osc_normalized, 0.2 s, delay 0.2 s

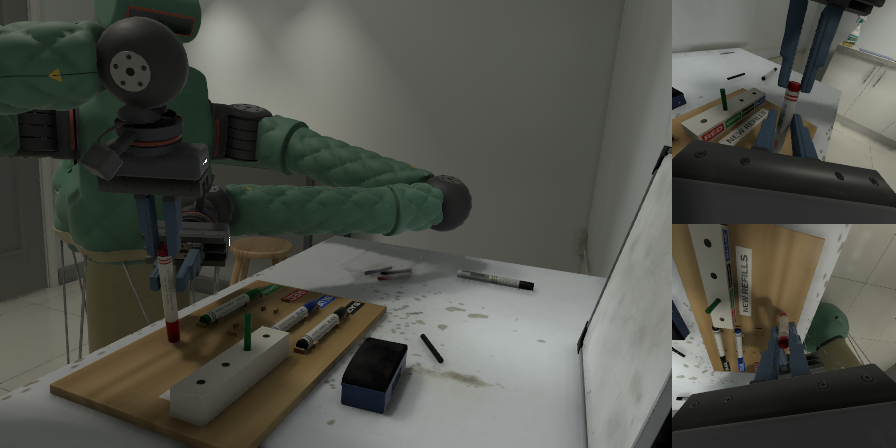R 741 -72 155, -23 11 -97, -47 -88 1, 14. L 725 -63 103, 87 -43 -24, -44 -90 0, 20. Base. Camera 1359 -172 320, -86 46 -22, 46 89 5

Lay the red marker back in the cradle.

[-0.001, 0.002, -0.016, 0.000, 0.000, 0.000, 0.91, -0.003, 0.002, -0.005, 0.000, 0.000, 0.000, 0.99, 0.000, 0.000, 0.000]
